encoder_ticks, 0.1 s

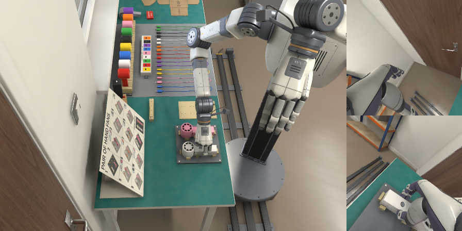R joints -25 43 -21 109 25 -30 6, 329 -252 53, 2 2 -100, 89 45 2, 28, tips 15 25 124, 24 69 125, 7 69 125, -10 42 56, -22 42 51. L joints 126 -3 -82 49 -95 95 -128, 597 -68 773, 0 0 -100, -100 0 0, 96, tips 15 12 123, 21 -106 124, 4 -106 125, -13 -107 122, -28 -104 102. Torso joints 875. Base. Camera 1110 -102 1342, -55 -23 -80, -41 91 2
1767,2542,1813,3287,2328,1704,2116,28,15,25,124,24,69,125,7,69,125,-10,42,56,-22,42,51,3487,2012,1110,2608,963,3133,593,96,15,12,123,21,-106,124,4,-106,125,-13,-107,122,-28,-104,102,875,0,0,2048

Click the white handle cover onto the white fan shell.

1772,2537,1806,3273,2328,1712,2112,14,19,59,111,22,51,119,6,52,118,-10,42,56,-21,41,51,3486,2010,1110,2604,962,3133,591,96,15,12,123,21,-106,124,4,-106,125,-13,-107,122,-28,-104,102,875,0,0,2048
